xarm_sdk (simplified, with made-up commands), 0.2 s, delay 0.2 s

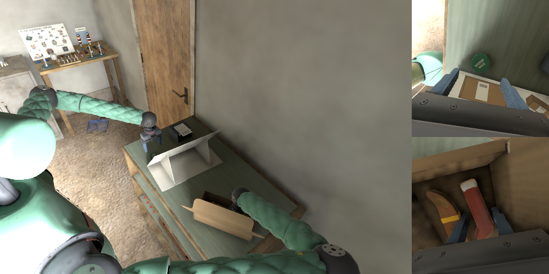R 659 -260 31, -13 -5 -99, -93 -33 14, 48. L 691 384 115, 0 0 -100, 98 -19 0, 86. Base. Camera 118 -488 1135, 57 46 -68, 66 -75 4
right.set_servo_cartesian([659.4, -259.7, 30.8, 172.2, 0.0, -70.6])
right.set_gripper_position(371)
left.set_servo_cartesian([691.0, 384.4, 115.4, -180.0, -0.1, 79.2])
left.set_gripper_position(667)
base.move(0.0, 0.0, 0.0)

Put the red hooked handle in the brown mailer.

right.set_servo_cartesian([661.8, -259.4, 76.9, 171.9, 0.0, -70.6])
right.set_gripper_position(374)
left.set_servo_cartesian([691.5, 384.8, 77.5, -179.9, 0.0, 79.3])
left.set_gripper_position(601)
